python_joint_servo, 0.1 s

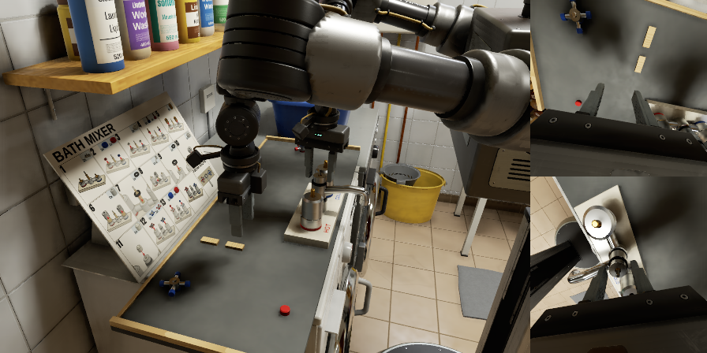R joints 108 -3 -108 110 -66 11 122, 409 10 977, 0 0 -100, 99 -17 0, 41. L joints 108 30 -117 106 -68 10 -16, 516 235 968, 0 0 -100, 0 -100 0, 50. Torso joints 756. Base. Camera 274 831 1407, 27 -84 -47, -95 -31 -1
right.servo_j([1.885, -0.053, -1.888, 1.915, -1.152, 0.186, 2.124])
right.gripper.move(0.041)
left.servo_j([1.880, 0.527, -2.046, 1.850, -1.193, 0.168, -0.283])
left.gripper.move(0.050)
torso.move(0.756)
base.move(0.000, 0.000, 0.000)

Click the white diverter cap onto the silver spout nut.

right.servo_j([1.898, -0.051, -1.877, 1.917, -1.157, 0.200, 2.125])
left.servo_j([1.881, 0.527, -2.046, 1.851, -1.193, 0.168, -0.283])
